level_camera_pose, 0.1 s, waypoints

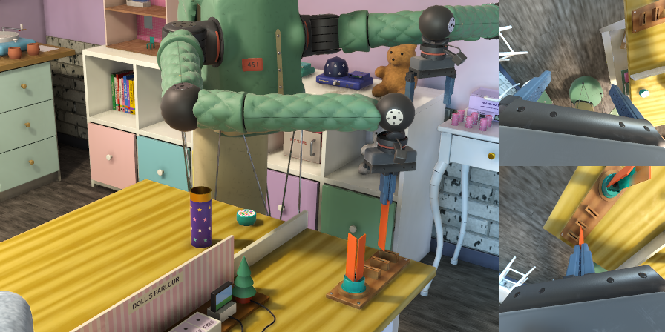R 327 686 1585, -2 100 -2, -96 -2 -27, 1. L 477 535 1877, 0 100 0, -92 0 -39, 110. Base. Camera 873, 0 36 93, 100 -1 0
R582672646498600498404498473001 L619634719500600500408500461110 B500500500

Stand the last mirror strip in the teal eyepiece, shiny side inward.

R575672638494600497412496546000
